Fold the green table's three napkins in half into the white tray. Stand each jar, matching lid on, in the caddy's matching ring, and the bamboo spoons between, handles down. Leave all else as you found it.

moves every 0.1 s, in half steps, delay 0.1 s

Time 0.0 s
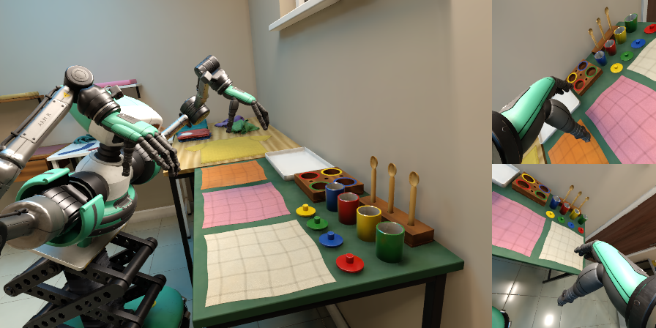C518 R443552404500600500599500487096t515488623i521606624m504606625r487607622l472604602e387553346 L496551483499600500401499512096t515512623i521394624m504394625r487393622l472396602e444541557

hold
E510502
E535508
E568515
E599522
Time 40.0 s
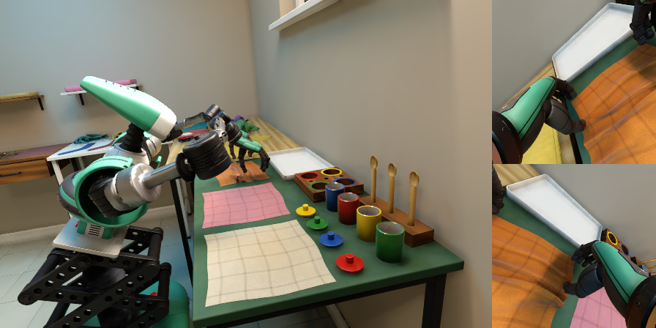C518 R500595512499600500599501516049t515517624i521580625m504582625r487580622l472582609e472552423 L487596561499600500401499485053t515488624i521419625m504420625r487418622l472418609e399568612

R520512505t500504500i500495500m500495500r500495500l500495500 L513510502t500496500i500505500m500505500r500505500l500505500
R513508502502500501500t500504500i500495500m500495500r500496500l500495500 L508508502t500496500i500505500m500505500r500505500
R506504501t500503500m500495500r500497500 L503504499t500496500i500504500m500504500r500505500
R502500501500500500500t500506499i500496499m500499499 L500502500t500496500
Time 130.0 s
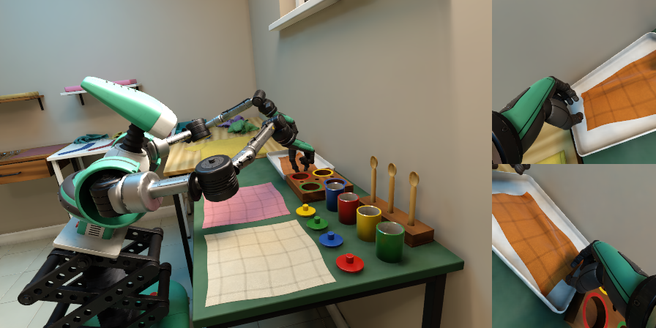C518 R543600506502600501591497541009t515530624i515564626m506544574r490540566l478539560e475568424 L537586563500600500401500484025t515473624i521434625m504433625r488433621l472431610e438568586

hold
hold
R498502499
R500504500
R500506500
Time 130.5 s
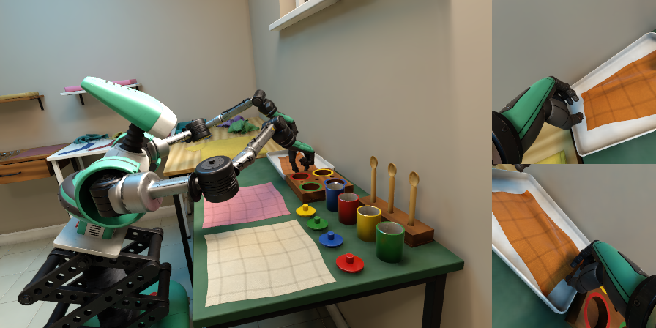C518 R543601506502600501591497541009t515530624i515564626m506544574r490540566l478539560e475568424 L537586563500600500401500484025t515473624i521434625m504433625r488433621l472431610e438568586

R500508500
R498508499
R500510500
R500512500
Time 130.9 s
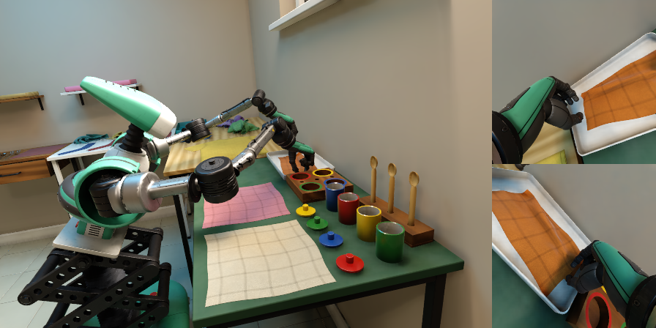C518 R543602506503600501591497541008t515530624i515564626m506544574r490540566l478539560e475569424 L537586563500600500401500484025t515473624i521434625m504433625r488433621l472431610e438567586

hold
Rt501499501
Rt501498501
hold
Ri500500499
Rt501497501
R502510501t501494501i499503499
R504510502i499503500
R505512503500502500500t502491501i500505501
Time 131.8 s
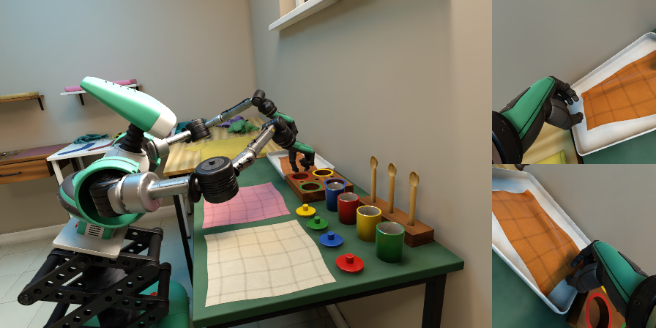C518 R543602506502600501591497541009t515530624i515565625m506544574r490540566l478539560e475569424 L537586563500600500401500484025t515473624i521434625m504433625r488433621l472431610e438568586

R505512503t501491501
R505510503t501489500i500505500
R505510503t502489500i500503500
R505512503t502488500i500504500
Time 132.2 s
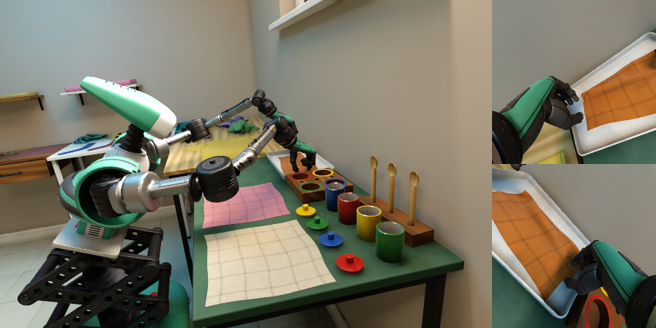C518 R545602507502600501592497540018t515524624i515570625m506544574r490540566l478539560e476569426 L537586563500600500401500484025t515473624i521434625m504433625r488433621l472431610e438568586

R504510502500502500500t501489500i500503500
R504510502t501488500i500506500
R504510502t501490501
R505510503t500490501i499508500
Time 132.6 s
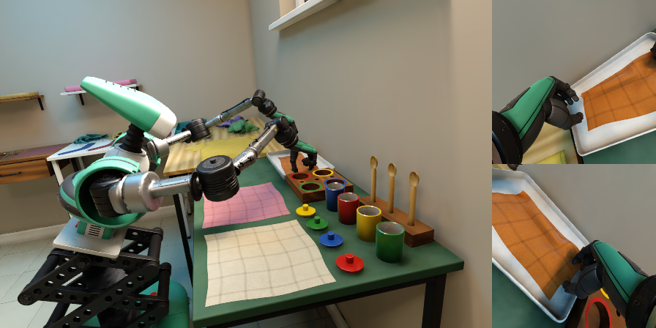C518 R546602507502600501592498539028t516515623i515574625m506544574r490540566l478539560e476569427 L537586563500600500401500484025t515473624i521434625m504433625r488433621l472431610e438568586

R504512502i499506500
R504512502498502499500t500491500i500505500
R505512503i500501500
R505512503t500491500i500503500
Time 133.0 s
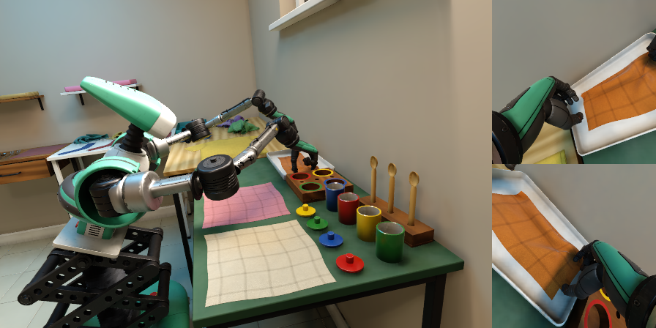C518 R547602508502600501592498539038t516509624i515581625m506544574r490540566l478539560e476569428 L537586563500600500401500484025t515473624i521434625m504433625r488433621l472431610e438568586

R505512503500500500500t500494500i500502500
R505512503t500493500i500504500
R505510503500502500500t500495500
R504510502t499495499i500506500
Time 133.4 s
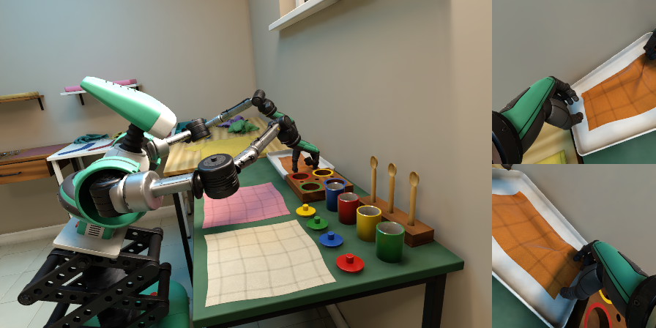C518 R548602508501600501592499538045t515503624i515583625m506544574r490540566l478539560e476569430 L537586563500600500401500484025t515473624i521434625m504433625r488433621l472431610e438568586

R504510502i500506500
R504512500t500498500i500507500
Rt501500500i501506500
R503510499t501502501i501506500
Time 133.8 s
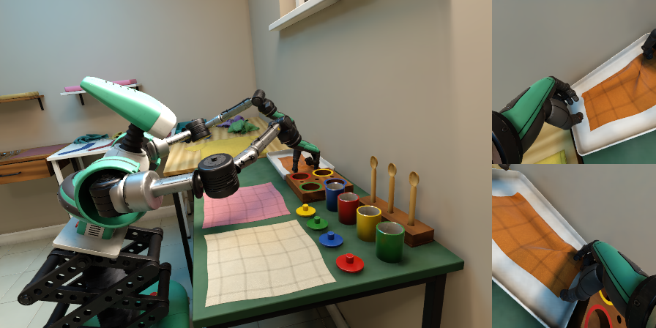C518 R549602508501600501593498538050t515500624i515587625m506544574r490540566l478539560e476569431 L537586563500600500401500484025t515473624i521434625m504433625r488433621l472431610e438568586

Rt500503501i500499500
Rt500513501i500488500m500500498r500500498l501500499
R500508500t501524500i501477499m500500497r500500497l501500497
R500500500t501533498i502470496m500500497
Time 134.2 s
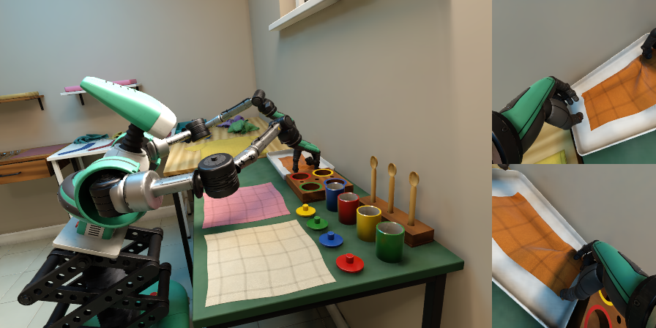C518 R549602508501600501593499538046t515502624i515584625m506544573r490540565l479539559e476569431 L537586563500600500401500484025t515473624i521434625m504433625r488433621l472431610e438568586

R500488500500502500500t501527497m500500497r500500497l501500497
R501464498499504502500m500500497r500500497l501500497
R495442496499508502500t500504499i500498500m500500497
R486432487498512499500t499490502i498513503m500500499r500500499l500500499
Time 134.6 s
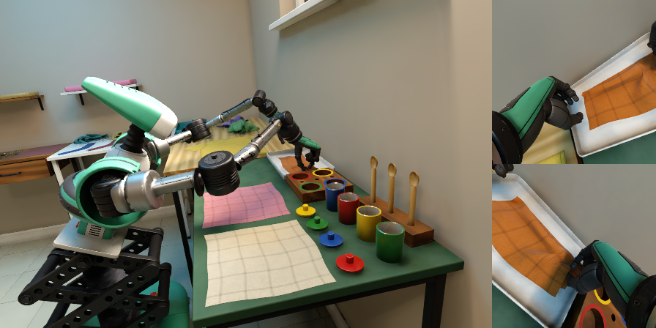C518 R549597508500600500593500536003t516532622i517558622m506544569r490540561l479539555e476567432 L537586563499600500401499484025t515473624i521434625m504433625r488433621l472431610e438568586

R478438476498516499500t499484503i498519504m500499504r499501504l499501504
R475452470500516500500t499480502i498522503
R481476480t500481501i500519501l500500503
Rt500487500i500512500m500501503r500500502l500500501
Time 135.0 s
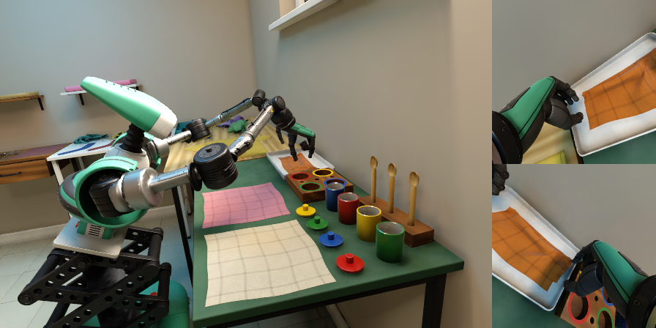C518 R544586504500600500597500526030t515516625i515579626m506543572r490541564l478540558e475562430 L537586563500600500401500484025t515473624i521434625m504433625r488433621l472431610e438567586

hold
R500500500l501499501
Ri500501500
Rt500497500i501504500m500500506r500499503
Rt500491500i503510500m499506525r500499519l501498508
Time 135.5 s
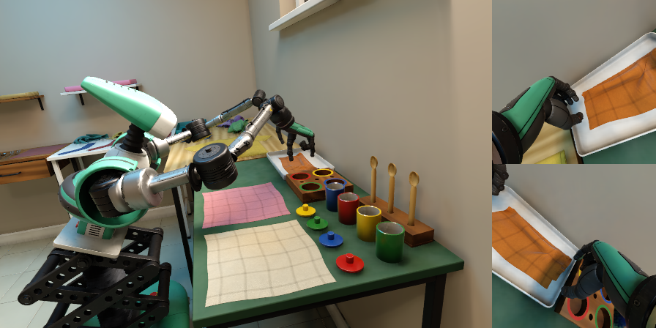C518 R544585503500600500597500526045t515506625i515588626m506544574r490540566l479539559e475561429 L537586563500600500401500484025t515473624i521434625m504433625r488433621l472431610e438567586

Rt500486499i505512500m498531545r498514543l500504531
Rt500486499i505511500m499555543r496551552l496531547
Rt500490499i501504500m501551527r497565536l493561536
Ri500504499m499531507r500547514l494559513
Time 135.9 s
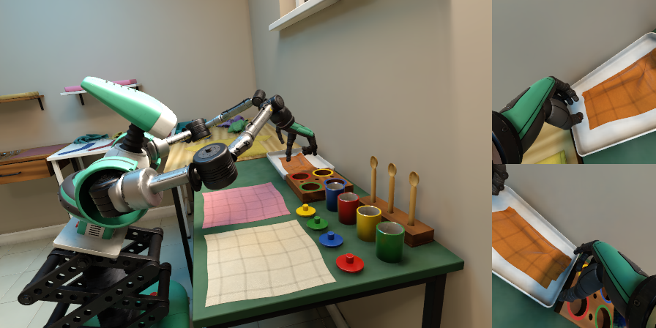C518 R544586503500600500597500526077t515492624i521602625m506568619r488553609l479542591e475561429 L537586563500600500401500484025t515473624i521434625m504433625r488433621l472431610e438567586

Ri500503499m499517500r501525499
Rt500499500r501510498l499514494
Rr500506499l499506497
hold
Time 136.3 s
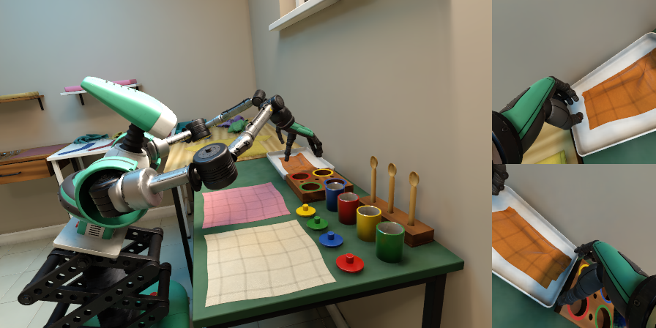C518 R544586503500600500597500526096t515488623i521606624m504605626r488604622l473601604e475561429 L537586563500600500401500484025t515473624i521434625m504433625r488433621l472431610e438567586

R497498496t500501500i500499500m500499499r500499500 L497498496i500499500
R495496493r500499500 L494496490
R489492481500502500500t500504501i500498501m500500499r500497500l500498501 L488492479t500501500i500498500m500499500r500499500l500499500
R482488469500504500500t500503501i500498501m500497500 L480486464i500499500
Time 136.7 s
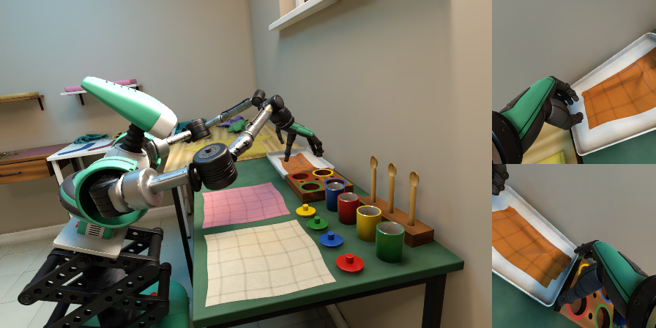C518 R543585503500600500597500526096t515488623i521604624m504605625r488606622l472604602e475562428 L536586562500600500401500484025t515473624i521433625m504433625r488433621l472431610e438568586

R475484456500506500500t500506501i500494501m500494500r500496500l500497502 L471484450t500503500i500498500m500498500r500497500l500497500
R470482448500506500500r500495500l500499501 L465484439m500498500r500498500
R467484444500506500500t500507500i500495500m500494500r500495500l500495503 L461484434t500503500i500497500m500497500r500497500l500497500
R465488443500508500500i500496499m500495500r500495500l500497501 L462486432i500498500
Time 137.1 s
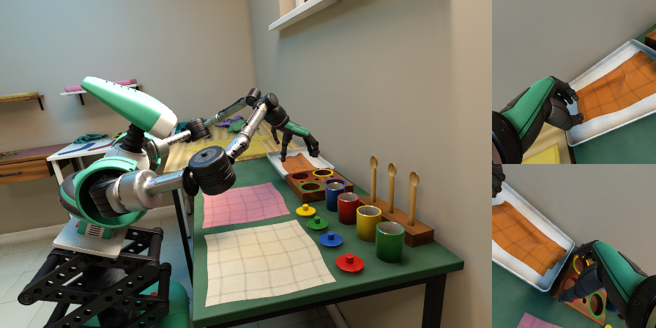C518 R538582495500600500598499522090t515494624i521599626m504600625r488601622l472601604e473561419 L530583553500600500401500484030t515476624i521431625m504431625r488430621l472428610e437567587

R465490443499508502500t500510502i500496501r500493500l500494503 L462490432t500502500i500497500m500497500r500497500l500497500
R465492443499506502500t500503500i500499500r500499500l500501500e484496446 L462492432t500502500e502490496
R464496442499504502500t500505500i500495500m500494500r500495500l501497502 L462494432t500503500i500498500m500498500r500498500l500498500
R462498441t500501499i500497499r500495500l501497501 L462498432t500502500
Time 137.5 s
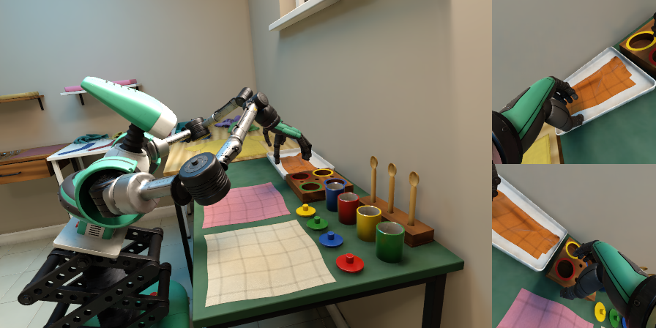C518 R530580483501600500599499517078t515502625i521595626m504596625r488595622l472597606e470562407 L521581539500600500401500484035t515478624i521428625m504428625r487427621l472425610e437566587

R463502440499502502500t500503500i500496500m500495501r500495500l500496502 L461502430t500502500i500498500m500498500r500498500l500498500
R464504438t500501500i500499500m500499500r500495500l500498501 L462504428
R464506438t500514500i500493500m500496500r500495500l500494502 L461506425t500502500i500498500m500498500r500498500l500497500
R463508435t500501500i500499500m500498500r500499500l500499500 L461506425t500502500m500498500
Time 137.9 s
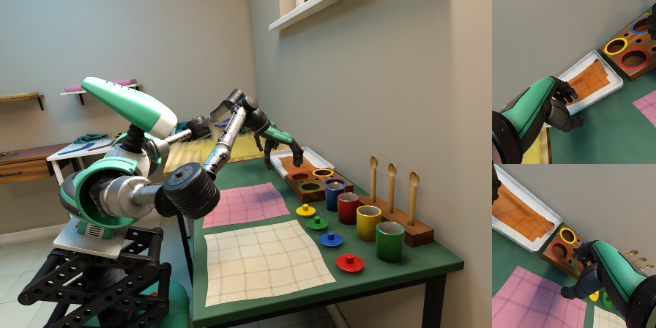C518 R521581471500600500599499515071t515504625i521590625m504590625r488590622l472593608e464563394 L512581525500600500401500484039t515480624i521426626m504426625r487425621l472423610e439565584

R462510437t500503500i500495500m500495500r500496500l500496501 L463508426t500503500i500498500m500498500r500498500l500498500e517492475
R461512439t500501500m500499500l500496500 L462510428m500498500e518492473
R460512440t501514499i500492500m500497500r500495500l500494501 L460512432t500503500i500497500m500498500r500497500l500498500e518496473
R459514442t500502500i500497500m500496500 L461516434r500498500e518500473
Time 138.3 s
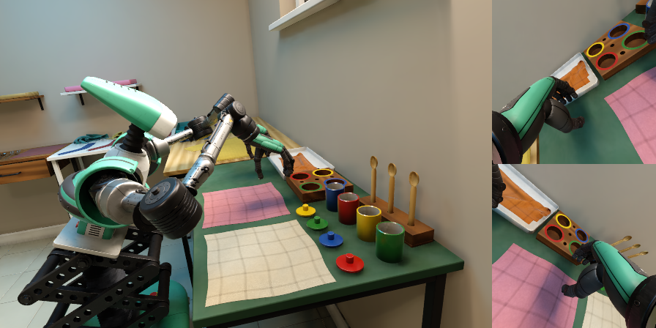C518 R512583458500600500599499515061t515509625i521585625m504586625r488585622l472588609e455566382 L503583510500600500401500484044t515483624i521424626m504424626r487423621l472421610e442564578

R459516447t500501500i500496500m500495500r500496500l500496500 L461516439t500502500i500498500m500498500r500498500l500498500e516498472
R459518451m500495500 L458518444e511488478
R457522457500500500500t500507499i500496500m500499500 L457522452r500499500e504482487
R457532461t501516498i500493500m500498500 L458532459500500500500e505488485
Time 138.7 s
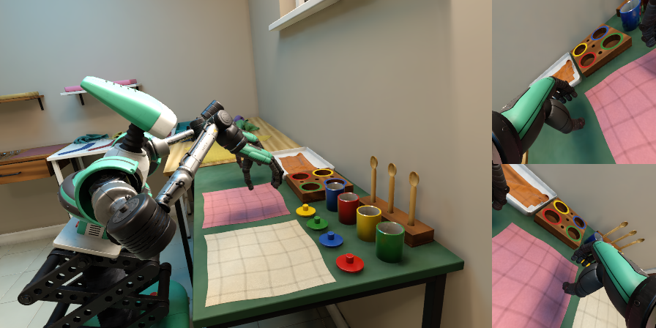C518 R503586447500600500599500515052t515514625i521580625m504582625r488581622l472582609e443569372 L494586498500600500401500484048t515485624i521422626m504421626r487421621l472419610e445563572

R458536468501500498500t500499500i501500500 L459538465499500497500
R461542474 L461546470
R469540482i500503500 L469542481
R481530489 L481530489e502500496
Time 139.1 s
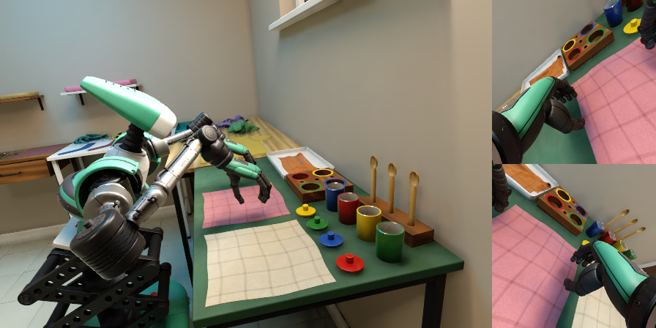C518 R494594441502600501599498515045t515518624i521578625m504580625r488580622l472582609e430572365 L485595490501600500401501484049t515485624i521422626m504421626r487421621l472419610e447563570

R489516495 L490516493e498490499
L495504497
R498500499
hold
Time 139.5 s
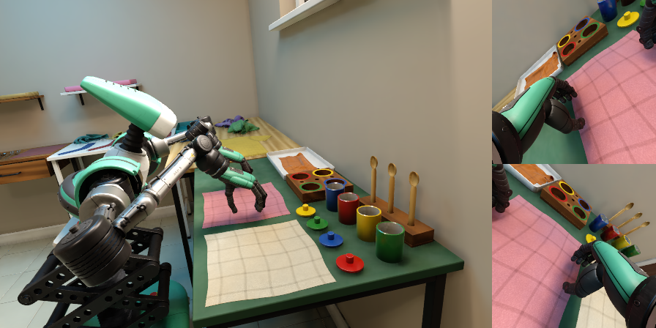C518 R491598440502600501599498515050t515514624i521579625m504580625r488580622l472582609e426572363 L482599489501600500401501484049t515485624i521422626m504421626r487421621l472419610e447563569

L500500500
R500502500 L500502500
R498508499 L498508499
R498514499 L498512499
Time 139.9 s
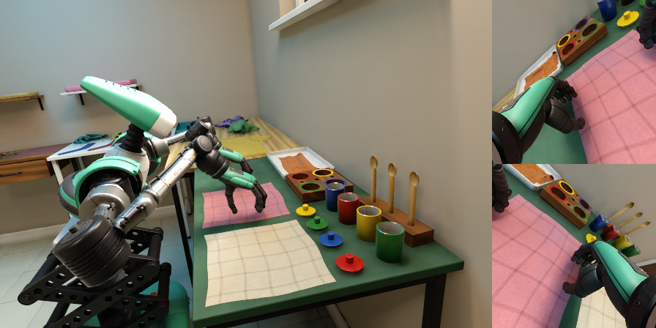C518 R491599439502600500599498515050t515514624i521579625m504580625r488580622l472582609e425573363 L482599489501600500401501484049t515485624i521422626m504421626r487421621l472419610e447563569

R499518502 L498514499
R499514502 L497510501
hold
L500500500
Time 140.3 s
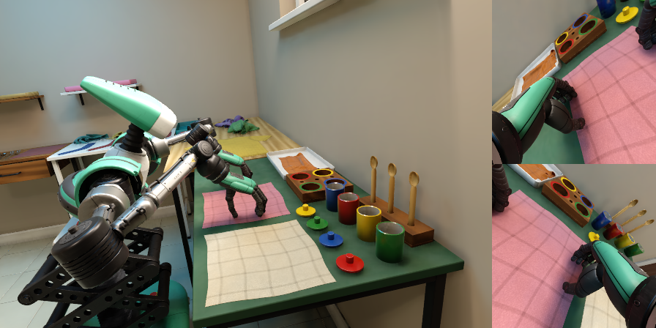C518 R491602439501600500599498515050t515514624i521579625m504580625r488580622l472582609e425573363 L481602489501600500401501484049t515485624i521422626m504421626r487421621l472419610e447564570

hold
R500500500
hold
hold
R500500500
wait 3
R500502500 L500500500
R500506500 L500506500
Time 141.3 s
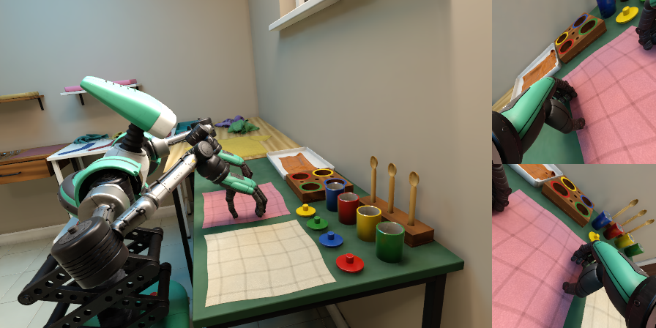C518 R491602439502600500599498515050t515514624i521579625m504580625r488580622l472582609e424573363 L482602489501600500401501484049t515485624i521422626m504421626r487421621l472419610e447564570

R500508500 L500510500
R500512500 L500512500
L500512500
L500514500
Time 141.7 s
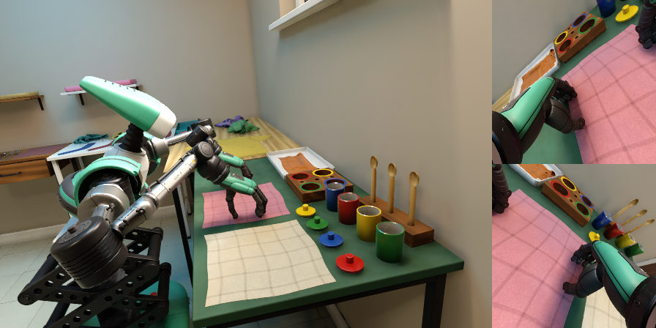C518 R491602439502600500599498515050t515514624i521579625m504580625r488580622l472582609e424573363 L482603489501600500401501484049t515485624i521422626m504421626r487421621l472419610e447565570

Rm499499500
Lt501501500
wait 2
Rt500503500i500499500r500496500l500497500 L500512500t501498500i500502500r500504500l500503500
Rt501511499i500494499m500497500r500494500l500494500 Lt501492500i499505500m500502500r500506500l500506500
R500510500t502520497i500490499m500495499 L500510500t501486499i499508499m500504500
